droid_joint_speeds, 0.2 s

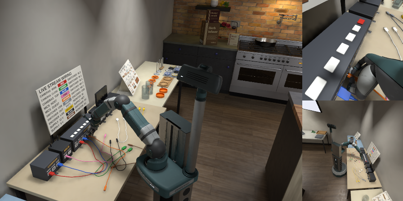R joints 78 50 84 26 79, 228 -634 889, 61 -5 -79, -70 -50 -51, 1, tips 15 34 106, 19 57 109, 7 45 63. Torso joints 647. Base. Camera 752 862 2043, -53 -70 -48, -81 59 3

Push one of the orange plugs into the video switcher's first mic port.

[0.00, 0.00, -0.01, 0.00, 0.00, 0.89, 0.000, -0.028, 0.006, -0.006, 0.037, -0.003, 0.000, -0.005, 0.015, 0.000, 0.000, 0.000, 0.00]
